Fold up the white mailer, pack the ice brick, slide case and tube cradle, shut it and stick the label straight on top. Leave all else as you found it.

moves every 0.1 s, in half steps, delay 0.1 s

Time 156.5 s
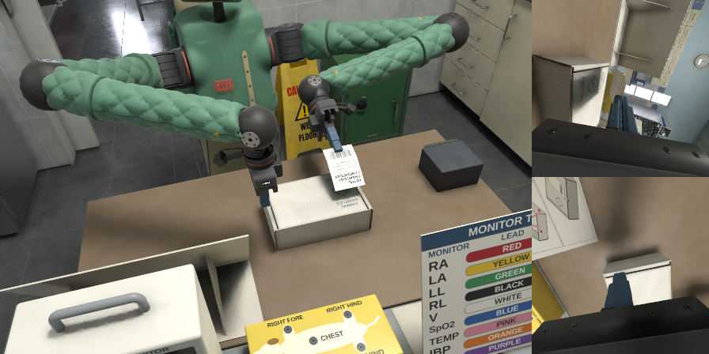C542 R485671421500600500478500598000e366604465 L529663453520526406505403474000e627640565

L405516456e432504394
L433534467e448520422
L470528483
L491510497
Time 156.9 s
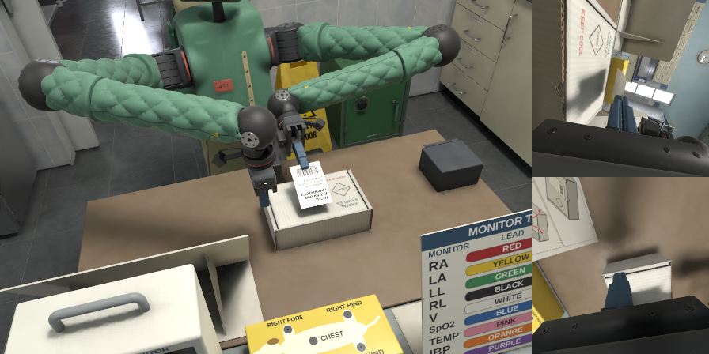C542 R484671421500600500478500598000e366604465 L509667443521526406505403474000e613639543

hold
hold
hold
hold
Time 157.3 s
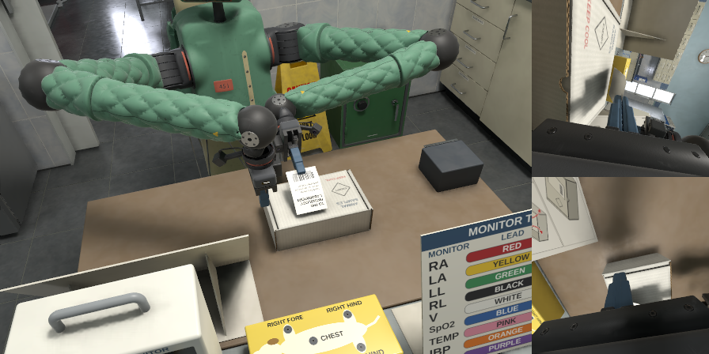C542 R484671421500600500478500598000e366604465 L508668442520526406505403475000e612640541

L500498504
L502498506
hold
hold
